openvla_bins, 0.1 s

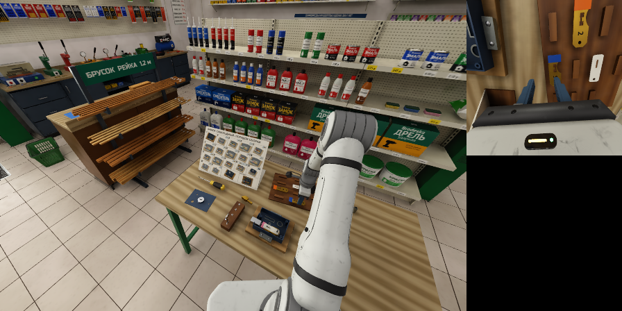R 348 227 891, 0 77 64, 36 -60 72, 39. Base. Camera 824, 0 -77 -64

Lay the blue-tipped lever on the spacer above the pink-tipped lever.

133 128 134 128 128 128 91 128 128 128
